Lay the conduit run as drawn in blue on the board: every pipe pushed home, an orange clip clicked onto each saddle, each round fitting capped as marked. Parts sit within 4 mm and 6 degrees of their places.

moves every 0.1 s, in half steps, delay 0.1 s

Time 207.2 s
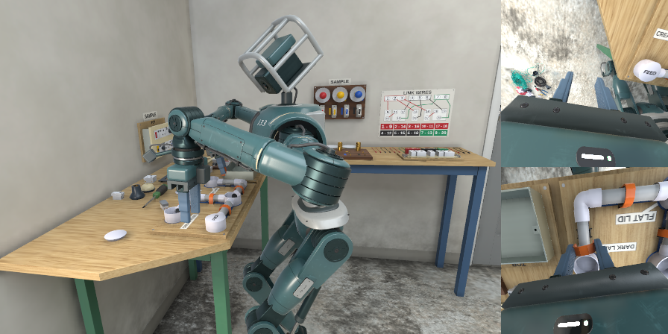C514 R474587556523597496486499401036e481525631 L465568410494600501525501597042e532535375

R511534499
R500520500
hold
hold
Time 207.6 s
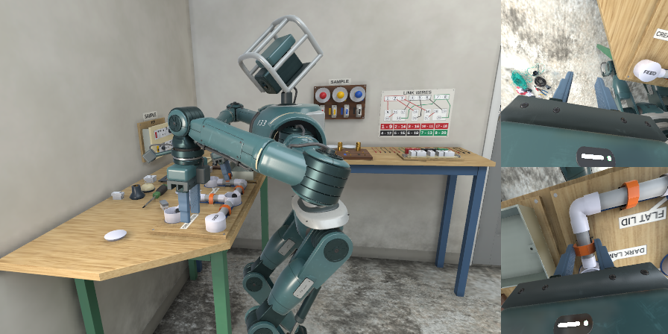C514 R475591556523597495481499402036e481527631 L465568410494600500525501597042e532535375

hold
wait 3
R498504496506500486500
R497506495514500473500
R496510497515502472500
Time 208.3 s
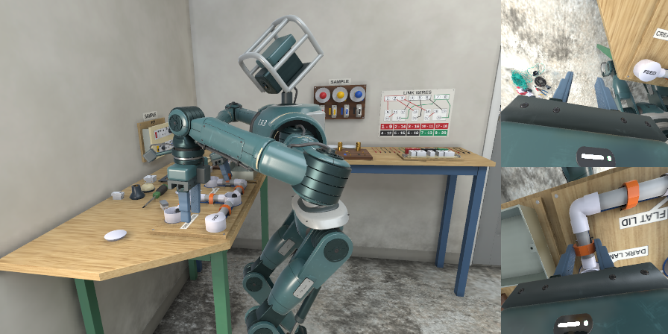C514 R475592556532595500481506402036e476527628 L465568410494600500525501597042e532535375

R500512500512502479500
R502508504506502484500
R501504506500502487500
R500504504490502489500
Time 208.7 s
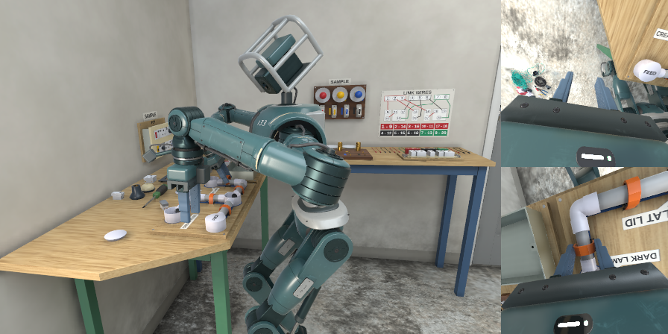C514 R475594556545589503481513403036e472528624 L465568410494600500525501597042e532535375

R500508504484500494500
R502512504479500499500
R501514502484500503500
R496510502491500504500
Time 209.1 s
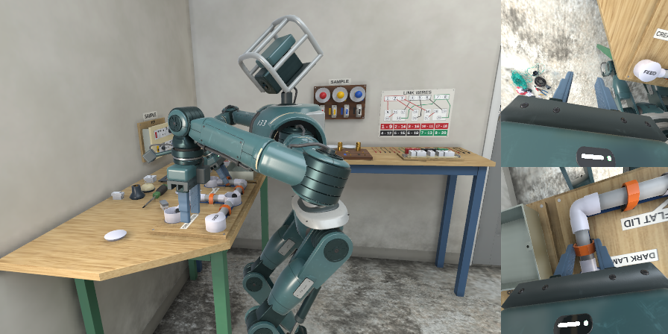C514 R475596556546588491481501402036e478531629 L465568410494600500525501597042e532535375

R492506502497500508500
R494504501503500521500
R496506500507500532500e510486506
R497512499507500532500
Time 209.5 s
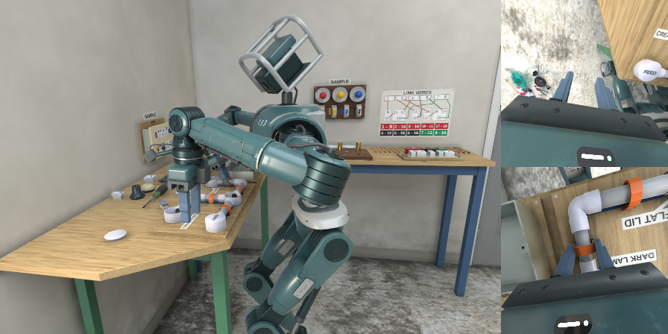C514 R475597556535593493481499402036e479530630 L465568410494600501525501597042e532535375

R500520500503500525500
R500524500503500514500
R498530501
R498530501
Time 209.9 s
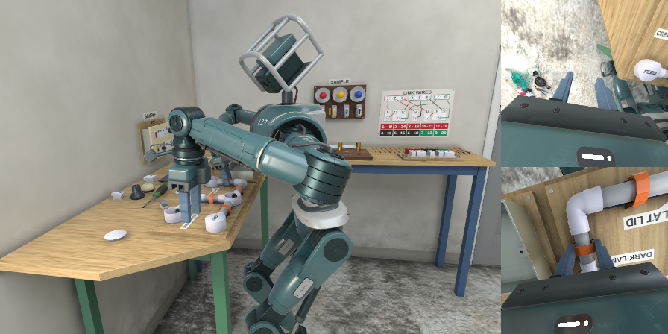C514 R475597556525597495482499402036e480529631 L466568410494600501525501597042e532535375

hold
hold
R498518501
R498508501
R498504501
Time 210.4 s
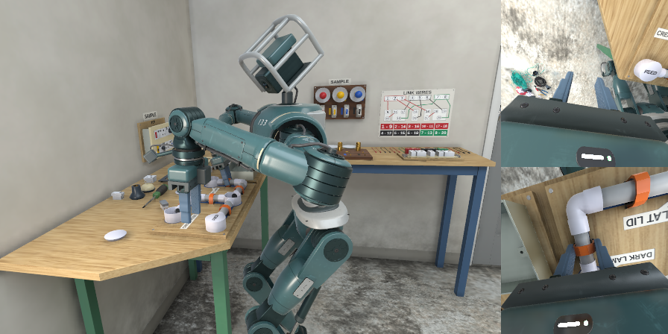C514 R475597556525597495482499402036e480530631 L465568410494600501525501597042e532535375

R498500501498502501514
hold
R497500499501500502500
hold
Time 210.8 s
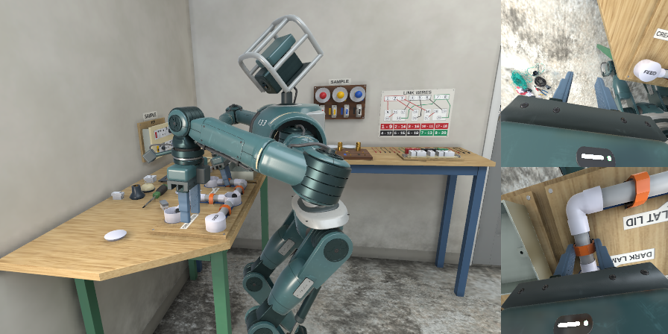C514 R476597556524597495482499402036e480530631 L465568410494600500525501597042e532535375

hold
hold
R500500500
hold
hold
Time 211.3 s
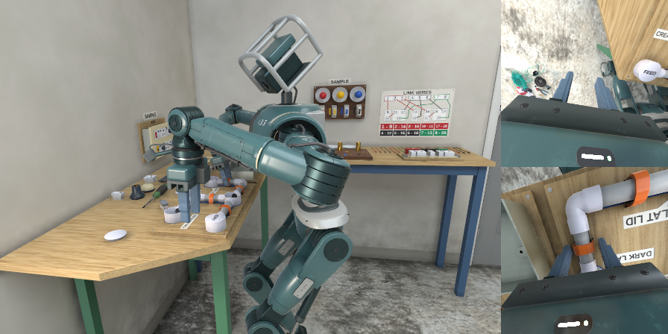C514 R475597556524597495481499402050e480529631 L465568410494600500525501597042e532535375

hold
R500486500
R498470501
R493456499
R482450495
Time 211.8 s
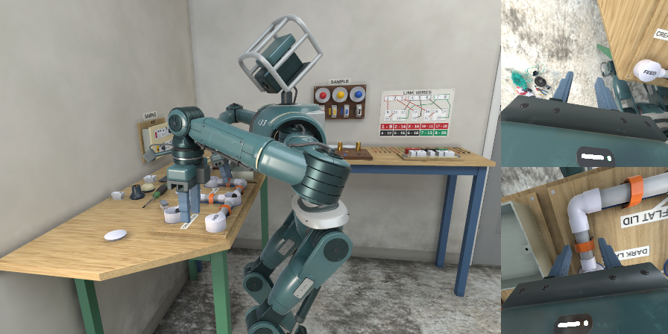C514 R475591556524597494481499402050e481528631 L465568410494600500525501597042e532535375

R450458489502502504500e480474483
R418474482501504506500e465476470
R401488479502504508500e457482463
R398496478502504508500e456488459
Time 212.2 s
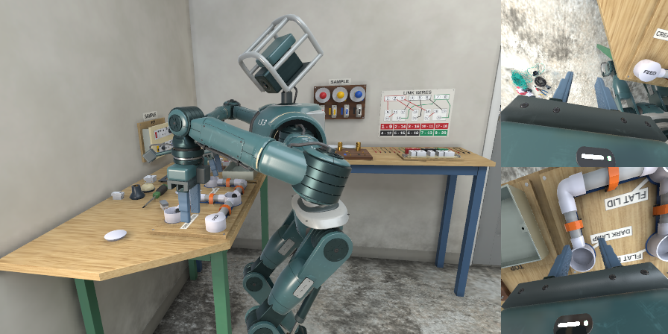C514 R459585553520598495479499402050e475523626 L465568410494600500525501597042e532535375

R396502479502506508500e457490457
R396504479502506508500
R394504478502504508500
R394504478503504510500
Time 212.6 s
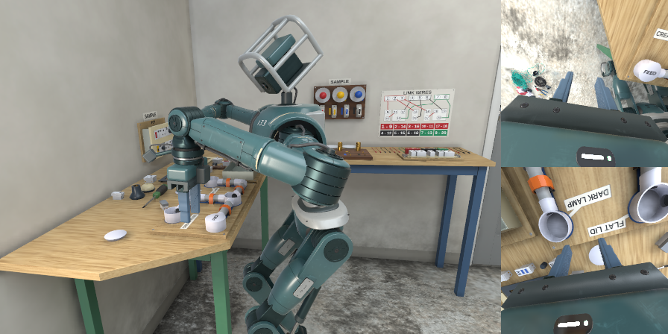C514 R437585548515599496476499403050e465521616 L465568410494600500525501597042e532535375

R394504478503506510500
R396504479503506510500
R396502479503504510500
R394502478503504510500
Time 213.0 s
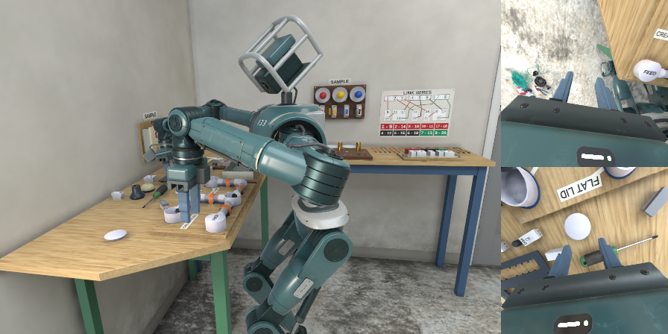C514 R414585544508600498472500404050e457522603 L465568410494600500525501597042e532535375

R396504478502504508500
R396504478502504508500
R399504480503506510500
R407504483503504510500
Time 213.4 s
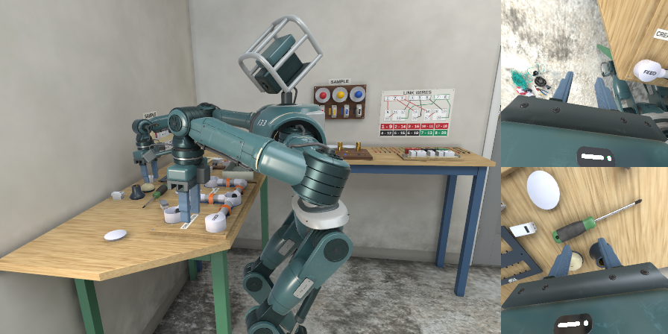C514 R392586539503600499469500405050e449525586 L465568410494600500525501597042e532535375

R431504487502502508500
R458504492
R479502497
R493502499501502502500
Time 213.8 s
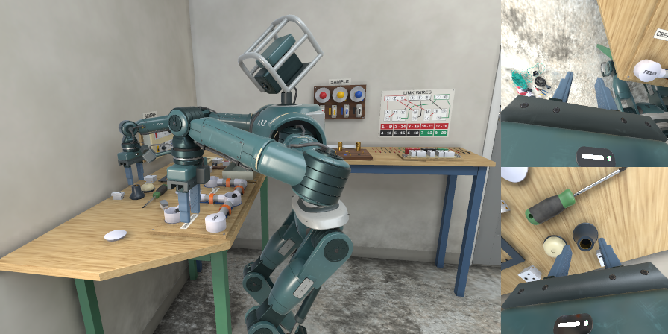C514 R381586537500600500468500405050e447528575 L465568410494600500525501597042e532535375

hold
R500500500
hold
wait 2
R498508501
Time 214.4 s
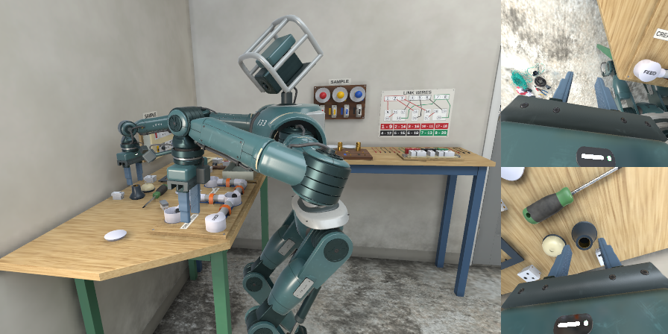C514 R381586537499600500467500406050e447528575 L465568410494600500525501597042e532535375

R498520501
R500532500
R500536500
R498530501
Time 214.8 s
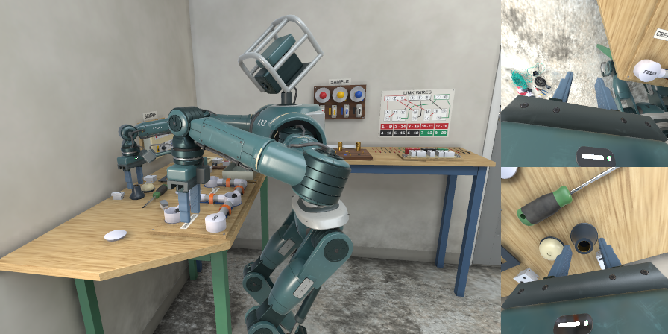C514 R381592537499600500467500406050e447531575 L465568410494600500525501597042e532535375

R498522501
R500510500
hold
hold
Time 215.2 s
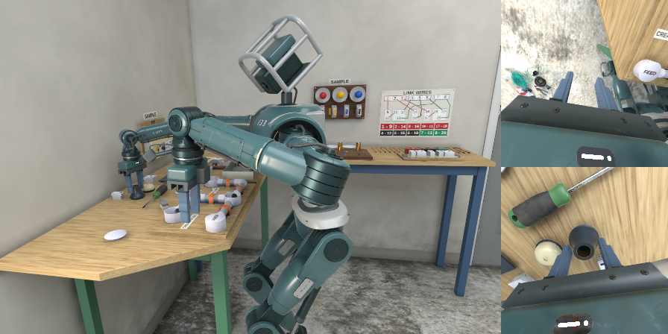C514 R381595537499600500467500406050e446532574 L465568410494600500525501597042e532535375

R500500500500500500460
R500500500500500500460
R500500500500500500460
R500500500500500500460
hold
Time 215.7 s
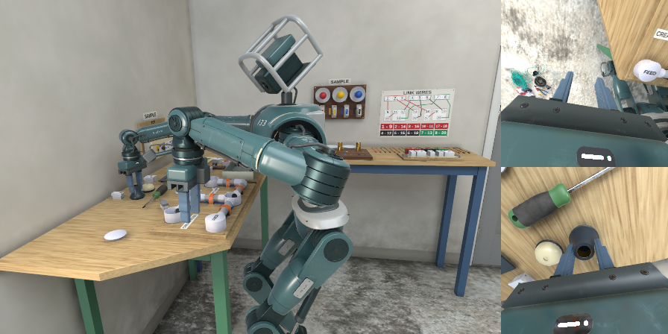C514 R381595537499600500467500406034e446532574 L465568410494600500525501597042e532535375

hold
hold
hold
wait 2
R500486500
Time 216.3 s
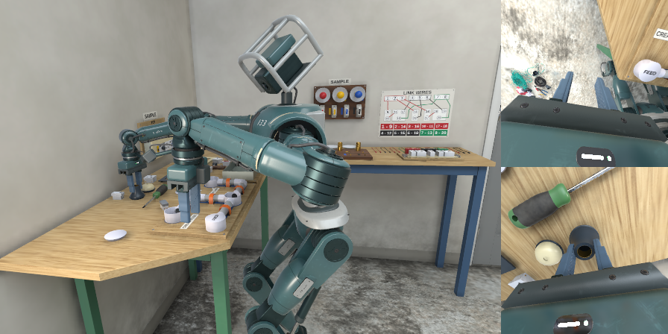C514 R381595537499600500467500406033e446532574 L465568410494600500525501597042e532535375

R501466502
R511438504
R526424507500498500500e510448533
R553432517500496500500
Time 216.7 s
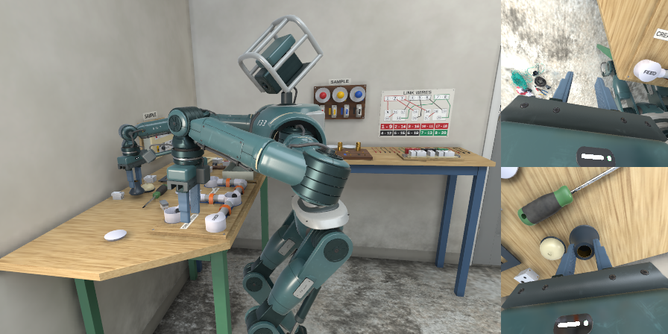C514 R383586537499600500467500406032e448525578 L465568410495600501525501597042e532535375

R577456525500496500500
R593478530499496498500
R597490530499494498500
R597498530501494497500
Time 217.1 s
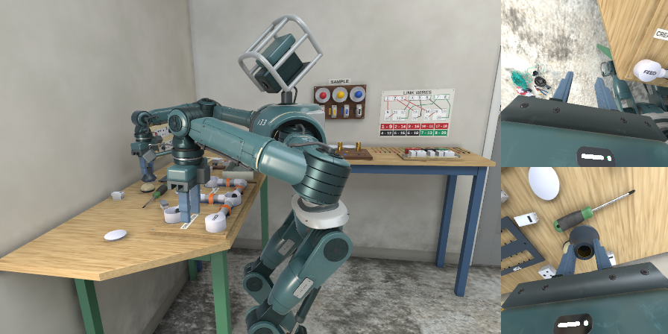C514 R399577543498600500470499404032e455518598 L465568410495600501525501597042e532535375

R599500530501494497500
R598502532499494498500
R598500532499494498500
R600500531499494498500e549498559
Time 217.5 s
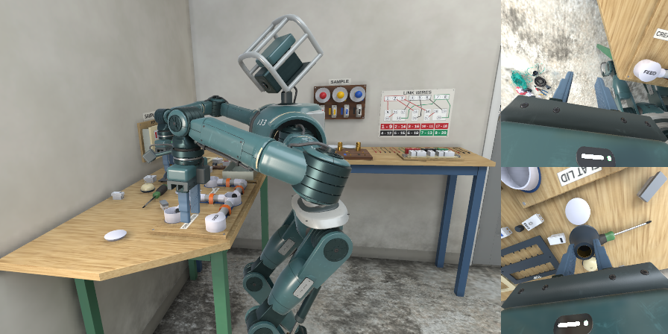C514 R421577550499600500475499403032e465518614 L465568410495600501525501597042e532535375

R597500530502494499500e551496555
R597502530502494499500e552502552
R596504529499496498500
R592508529499496498500
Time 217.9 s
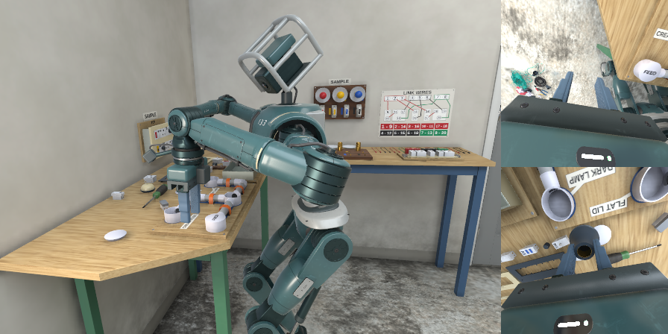C514 R442577556499600500479499402032e476518625 L465568410494600501525501597042e532535375

R582512527499494498500
R550520516
R518524505
R502518499502500499500
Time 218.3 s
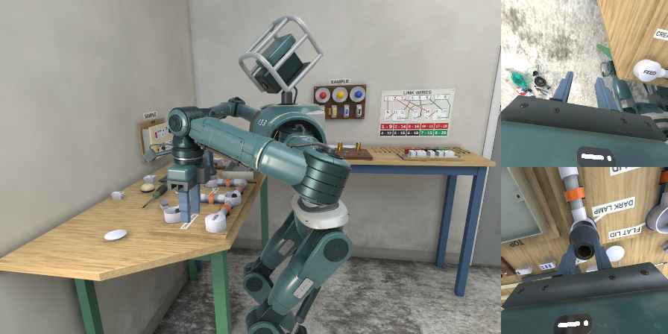C514 R456580560499600499482499402032e483522631 L465568410494600501525501597042e532535375

hold
hold
hold
R498500501
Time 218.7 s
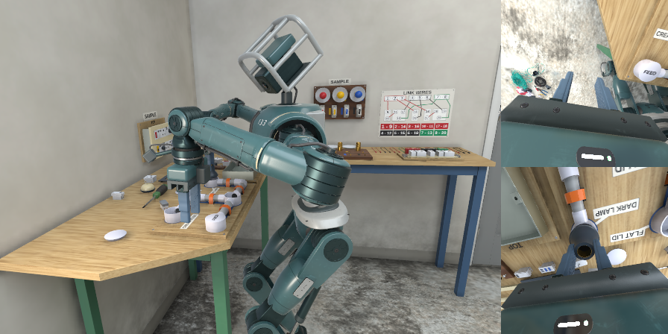C514 R456582560499600500482499402032e482522631 L465568410494600500525501597042e532535375

hold
hold
hold
R502508499
R502514499
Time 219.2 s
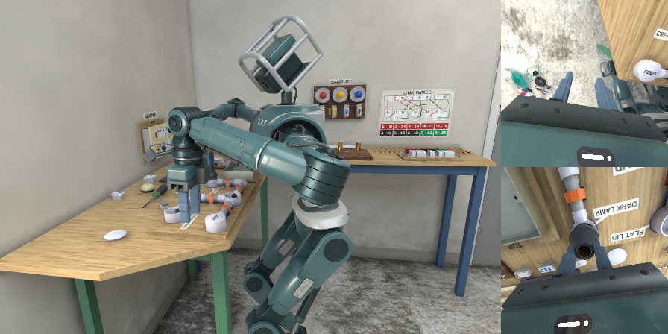C514 R456582560499600500482499402032e482522631 L465568410494600500525501597042e532535375

R502516499
R500514500
R500516500
R500516500
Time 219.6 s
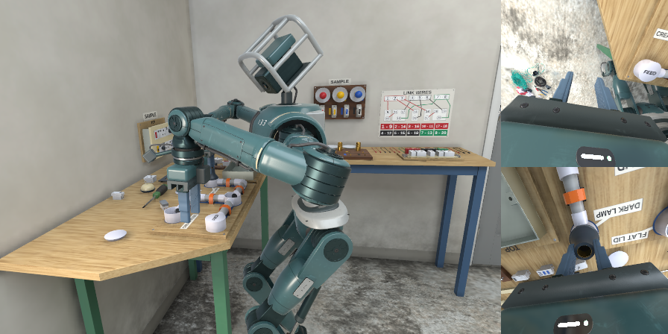C514 R456585560499600499482499402032e482523631 L465568410494600501525501597042e532535375

R500522500
R500526500
hold
hold
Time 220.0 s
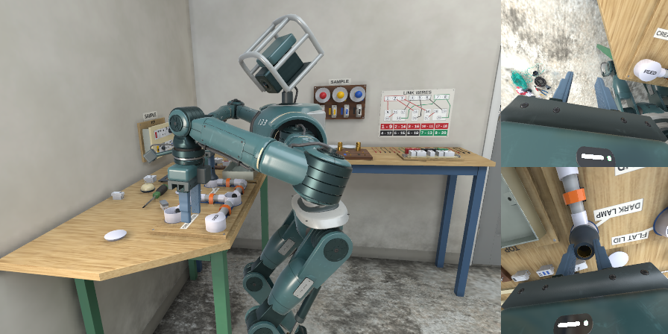C514 R456585560499600500482500402032e481524631 L465568410494600501525501597042e532535375

hold
R500516500
R500508500
R500504500e504492503
R500502500500500500514e501496502
Re500496500
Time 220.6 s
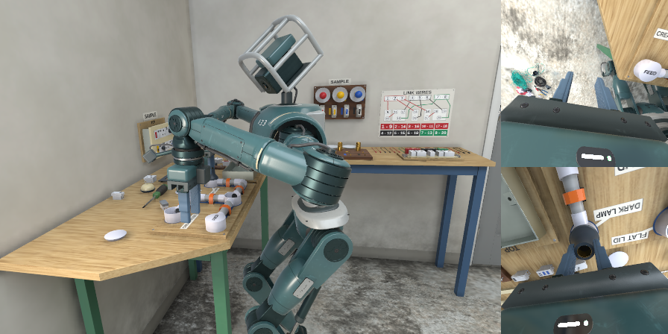C514 R456585560499600499482499402032e482523631 L465568410494600500525501597042e532535375

hold
hold
hold
hold
